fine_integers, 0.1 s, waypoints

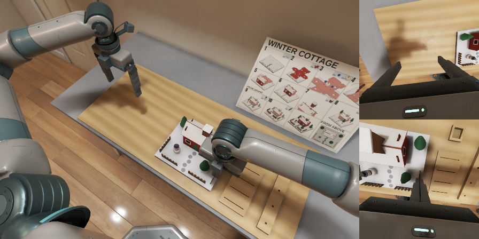R 458 43 60, 0 0 -100, 15 -99 0, 1. L 458 488 177, 0 0 -100, 15 -99 0, 128. Base. Camera 212 -34 759, 39 38 -84, 67 -74 -2
45762,4325,6028,-31319,-2359,-32,82,45750,48757,17744,31312,2313,48,12791,0,0,0

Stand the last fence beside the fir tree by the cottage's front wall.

45874,4557,5491,-31300,-2354,-1057,0,45706,48708,17777,31304,2405,-60,12791,-15,-22,1
